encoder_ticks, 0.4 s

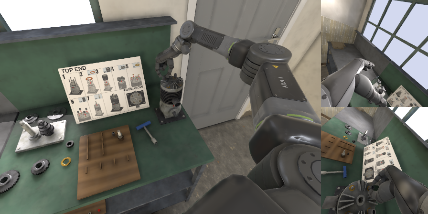R joints 90 56 -91 57 120 -65 -55, 571 -407 1057, 0 0 -100, 65 76 0, 8, tips 15 31 124, 15 63 126, 6 43 74, -9 41 66, -22 39 60. L joints 76 117 -16 132 103 -65 107, 281 351 1432, 71 -55 -43, -63 -78 -3, 96, tips 15 12 123, 21 -106 124, 4 -106 125, -13 -107 122, -28 -104 102. Torso joints 379. Base. Head -34 45. Camera 58 -45 1473, 58 -39 -71, -55 -83 0
3071,2680,1009,2693,3417,1304,1422,8,15,31,124,15,63,126,6,43,74,-9,41,66,-22,39,60,2908,3381,1862,3548,3219,1305,3265,96,15,12,123,21,-106,124,4,-106,125,-13,-107,122,-28,-104,102,379,0,0,2048,1665,2564

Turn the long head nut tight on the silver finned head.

3058,2680,1012,2694,3417,1315,1418,0,15,37,123,16,56,124,6,44,74,-9,41,66,-21,39,60,2908,3381,1862,3548,3219,1305,3265,96,15,12,123,21,-106,124,4,-106,125,-13,-107,122,-28,-104,102,379,0,0,2048,1666,2563
